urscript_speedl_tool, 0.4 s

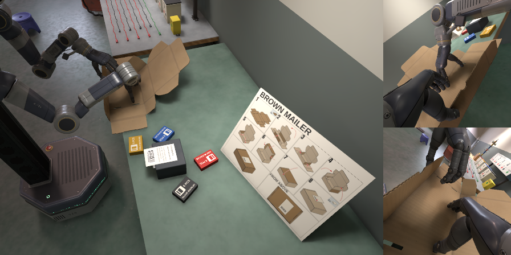R -294 823 910, 2 100 2, -20 -2 98, 96, tips 16 -8 123, 21 104 125, 1 107 125, -12 105 122, -28 103 103. L -408 768 969, 22 97 -6, -94 23 25, 57, tips 17 -5 125, 21 -77 126, 4 -78 125, -12 -77 122, -28 -80 109. Base. Camera 838, 0 77 64, 100 0 0

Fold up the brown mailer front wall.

speedl(in_tool([0.000, 0.000, 0.000, 0.00, 0.00, 0.00]), a=5) # right
rq_move(0) # right
set_thumb([-0.003, 0.000, -0.001]) # right
set_index([0.000, 0.000, 0.000]) # right
set_middle([0.007, -0.004, 0.000]) # right
set_ring([0.000, 0.000, 0.000]) # right
set_little([0.000, 0.000, 0.000]) # right
speedl(in_tool([-0.033, -0.036, 0.032, -0.27, -0.07, -0.27]), a=5) # left
rq_move(157) # left
set_thumb([-0.002, -0.021, -0.003]) # left
set_index([0.000, 0.000, 0.000]) # left
set_middle([0.000, 0.000, 0.000]) # left
set_ring([0.000, 0.000, 0.000]) # left
set_little([0.000, 0.000, 0.000]) # left
set_base([0.000, 0.000, 0.000])
